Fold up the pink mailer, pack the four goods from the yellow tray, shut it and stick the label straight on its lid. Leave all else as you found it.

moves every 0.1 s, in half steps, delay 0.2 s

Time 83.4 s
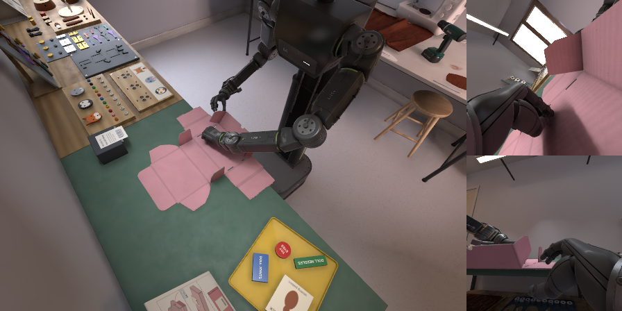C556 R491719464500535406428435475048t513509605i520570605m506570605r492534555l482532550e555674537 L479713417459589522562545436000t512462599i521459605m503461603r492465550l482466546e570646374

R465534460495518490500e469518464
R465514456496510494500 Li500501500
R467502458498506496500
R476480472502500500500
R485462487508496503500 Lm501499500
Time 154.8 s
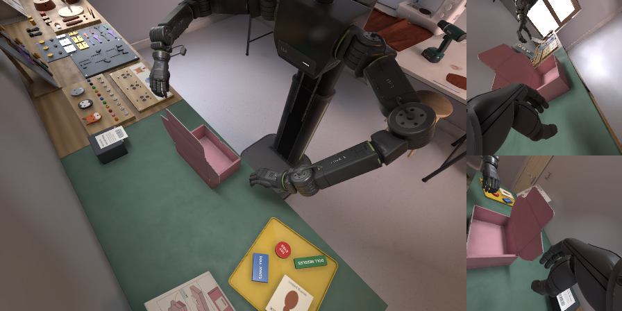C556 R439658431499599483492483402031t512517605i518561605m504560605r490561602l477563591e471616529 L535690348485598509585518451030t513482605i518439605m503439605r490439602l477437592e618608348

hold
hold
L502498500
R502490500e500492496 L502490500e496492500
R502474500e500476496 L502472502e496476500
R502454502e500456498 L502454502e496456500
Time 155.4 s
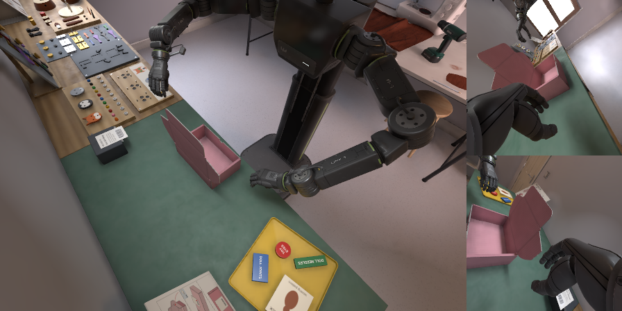C556 R438658431499598483492483402031t512517605i518561605m504560605r490561602l477563591e471616529 L535689348485598509585518451030t513482605i518439605m503439605r490439602l477437592e618607348

R502440502e500444498 L502440502e498444500
R502432502e498438498 L502432502e498438500
R502436502e498444496 L502436502e498444500
R502442502e500450498 L500442502e498448500
R502454502e500452496 L500456502e492454501
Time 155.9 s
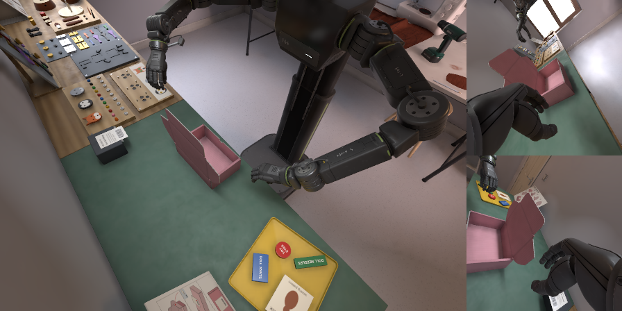C556 R439646431499598483492483402031t512517605i518561605m504560605r490561602l477563591e471605529 L535678348485598509585518451030t513482605i518439605m503439605r490439602l477437592e618596348

L502474502
L502488502
hold
hold
hold
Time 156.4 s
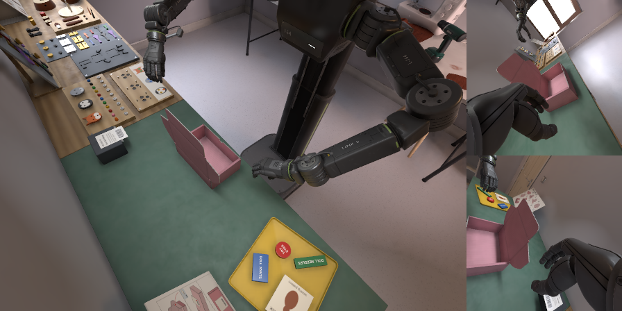C556 R439641431499599483492483402031t512517605i518561605m504560605r490561602l477563591e471599529 L535672348485598509585518451030t513482605i518439605m503439605r490439602l477437592e618590348

B504505498
B510514494
B517525489
B523534485
B529541481
B534546479
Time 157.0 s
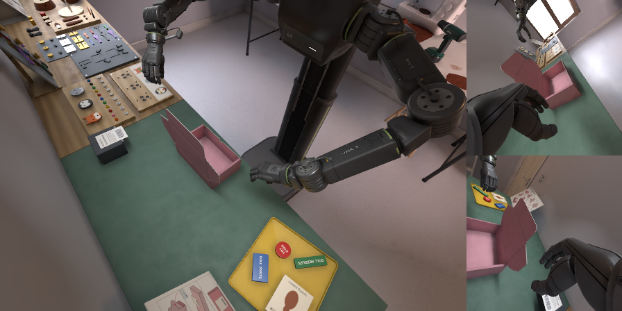C556 R438641425498598483489482402031t512517605i518561605m504560605r490561602l477563591e473599520 L532672339485598509584517448030t513482605i518439605m503439605r490439602l477437592e615590336

B536550477
B537552476
L502498502 B537551476
B536549478
B532545480
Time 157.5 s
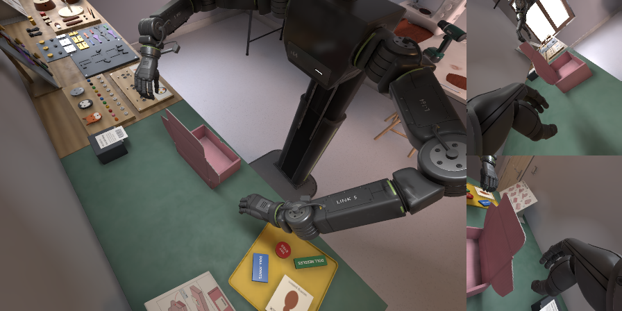C556 R436641404497599483480483404031t512517605i518561605m504560605r490561602l477563591e479599497 L522672310486598511579518441030t513482605i518439605m503439605r490439602l477437592e604590301

B528539482
B522531486
B516522490
B509512494
hold
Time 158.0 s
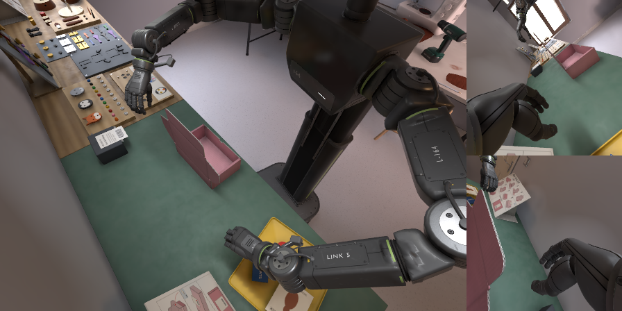C556 R433641389496599484474483405031t512517605i518561605m504560605r490561602l477563591e482598481 L513673290487598512575518437030t513482605i518439605m503439605r490439602l477437592e595590276

hold
hold
hold
hold
hold
